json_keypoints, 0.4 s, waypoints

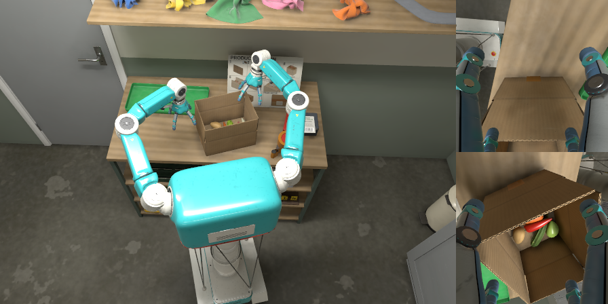R 557 -244 283, -18 25 -95, -45 84 31, 126, tips 0 -73 123, 73 0 123, 0 73 123, -72 0 123. L 511 110 252, 0 0 -100, 65 76 0, 126, tips 0 73 123, 73 0 123, 0 -73 123, -72 0 123. Base. Camera -605 119 1642, 53 -11 -84, -21 -98 0
{"right": {"points": [578.8, -274.5, 396.9, 590.5, -305.5, 260.4, 524.1, -183.3, 305.1], "thumb": [0.0, -73.1, 123.3], "index": [72.9, 0.0, 122.9], "middle": [0.0, 72.7, 123.1], "ring": [-72.3, 0.0, 123.4]}, "left": {"points": [511.7, 110.6, 371.8, 559.1, 165.6, 251.4, 463.7, 54.9, 252.1], "thumb": [0.0, 72.7, 123.1], "index": [72.9, 0.0, 123.3], "middle": [0.0, -72.5, 123.0], "ring": [-72.4, 0.0, 123.4]}, "base": [0.0, 0.0, 0.000]}

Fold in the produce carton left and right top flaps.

{"right": {"points": [565.4, -226.5, 387.1, 621.5, -274.8, 267.8, 512.8, -177.2, 266.5], "thumb": [0.0, -73.0, 123.3], "index": [72.8, 0.0, 122.9], "middle": [0.0, 72.1, 123.0], "ring": [-73.2, 0.0, 123.5]}, "left": {"points": [515.5, 109.4, 353.9, 563.2, 163.9, 233.6, 467.2, 53.8, 234.3], "thumb": [0.0, 72.4, 122.7], "index": [72.4, 0.0, 122.8], "middle": [0.0, -72.5, 123.6], "ring": [-72.3, 0.0, 123.4]}, "base": [-0.1, 0.0, 0.000]}
